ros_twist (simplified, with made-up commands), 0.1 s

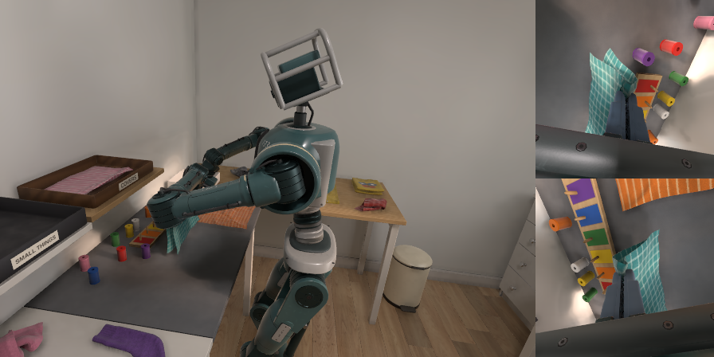R 461 -239 176, 45 1 -90, -90 0 -45, 2. L 460 -40 173, 44 0 -90, 90 0 44, 2. Base. Camera 19 927 732, 10 -93 -35, -99 -13 6

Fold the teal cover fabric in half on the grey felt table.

right_twist: {linear: {x: 0.016, y: 0.002, z: -0.030}, angular: {x: -0.03, y: -0.07, z: 0.00}}
right_gripper: {position: 0.001}
left_twist: {linear: {x: 0.010, y: 0.000, z: -0.025}, angular: {x: -0.03, y: -0.08, z: 0.00}}
left_gripper: {position: 0.001}
cmd_vel: {linear: {x: 0.000, y: 0.000}, angular: {z: 0.00}}
